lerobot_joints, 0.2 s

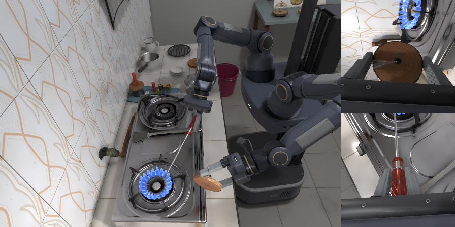R joints -18 70 52 75 98 -47 34, 504 271 196, 37 51 -78, 81 -58 0, 25. L joints 103 34 67 105 84 14 -56, 485 546 227, 94 6 -35, -35 1 -94, 92. Torso joints 480. Base. Camera 569 955 932, 1 -73 -69, -99 8 -11
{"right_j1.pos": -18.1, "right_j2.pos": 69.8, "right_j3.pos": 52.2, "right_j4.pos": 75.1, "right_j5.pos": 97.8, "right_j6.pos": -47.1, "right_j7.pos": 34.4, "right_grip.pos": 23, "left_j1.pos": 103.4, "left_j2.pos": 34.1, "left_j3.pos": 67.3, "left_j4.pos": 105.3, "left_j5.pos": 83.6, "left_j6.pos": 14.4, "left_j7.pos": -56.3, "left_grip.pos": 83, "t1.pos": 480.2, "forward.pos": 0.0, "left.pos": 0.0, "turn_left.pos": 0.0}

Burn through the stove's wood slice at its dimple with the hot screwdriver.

{"right_j1.pos": -18.0, "right_j2.pos": 69.7, "right_j3.pos": 52.2, "right_j4.pos": 75.2, "right_j5.pos": 97.7, "right_j6.pos": -47.0, "right_j7.pos": 34.5, "right_grip.pos": 0, "left_j1.pos": 103.5, "left_j2.pos": 34.1, "left_j3.pos": 67.3, "left_j4.pos": 105.3, "left_j5.pos": 83.6, "left_j6.pos": 14.4, "left_j7.pos": -56.4, "left_grip.pos": 75, "t1.pos": 480.2, "forward.pos": -0.1, "left.pos": 0.0, "turn_left.pos": 0.0}
